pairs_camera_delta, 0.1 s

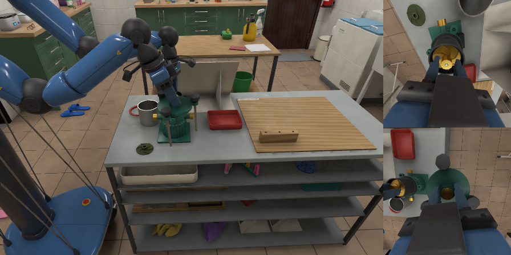R -55 -90 737, 39 68 62, 24 58 -78, 36. L -84 -150 982, 0 81 59, 35 -56 75, 38. Base. Camera 682, -1 -80 -59

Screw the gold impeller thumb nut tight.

R: position x=-1 y=-2 z=-1 rotation rx=+0.0 ry=+0.1 rz=-0.1 grip=-36 | L: position x=-1 y=-1 z=+0 rotation rx=+0.0 ry=+0.4 rz=+0.3 grip=-38 | base forward=+0 left=+0 turn_left=+0.0
